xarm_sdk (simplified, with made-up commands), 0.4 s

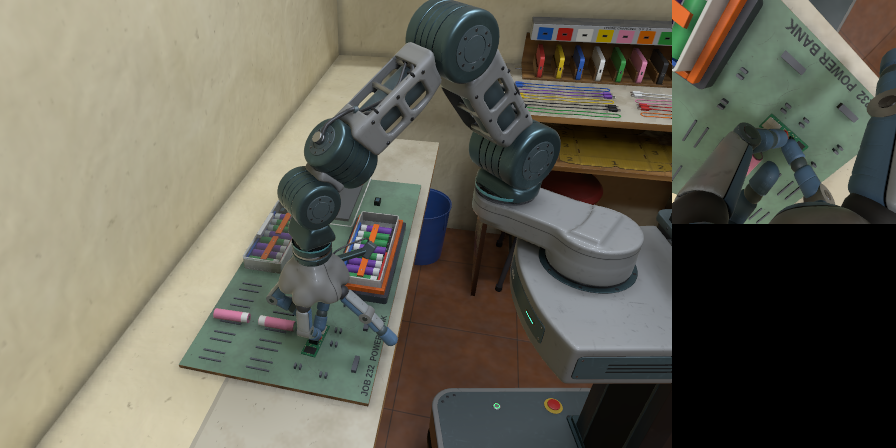R 523 90 36, 1 0 -100, 32 95 1, 0, tips 0 -7 156, 126 0 136, 0 9 157, -20 0 125. Base. Camera 458 687 686, 4 -81 -59, -100 -2 -3
arm.set_servo_cartesian([523.4, 90.2, 35.5, 179.7, 0.4, 161.3])
arm.set_gripper_position(0)
arm.move_thumb(0.0, -7.5, 156.1)
arm.move_index(126.2, 0.0, 135.6)
arm.move_middle(0.0, 9.1, 156.7)
arm.move_ring(-20.3, 0.0, 124.9)
base.move(0.0, 0.0, 0.0)

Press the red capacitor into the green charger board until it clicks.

arm.set_servo_cartesian([522.9, 90.5, 41.0, 179.9, 0.1, 161.4])
arm.move_thumb(0.0, -9.5, 158.6)
arm.move_index(126.1, 0.0, 135.9)
arm.move_middle(0.0, -0.4, 152.7)
arm.move_ring(-20.3, 0.0, 125.2)
